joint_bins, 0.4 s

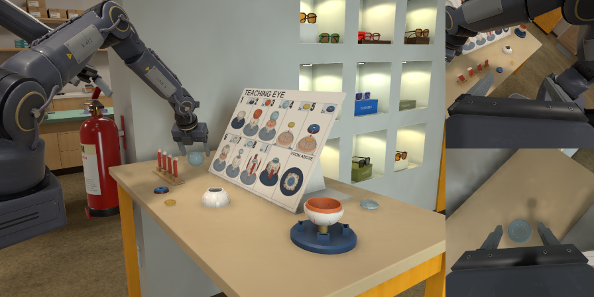R joints -28 71 -35 69 51 24 127, 691 -39 829, 48 24 -84, 45 -89 0, 76. L joints -9 12 -3 118 46 55 90, 370 32 1071, 1 -82 -57, -92 -23 32, 110. Torso joints 514. Base. Camera -157 -869 1103, 75 63 -22, 63 -77 -3

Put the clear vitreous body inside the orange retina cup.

128 129 128 127 128 128 128 120 128 128 128 128 128 128 128 255 128 128 128 128
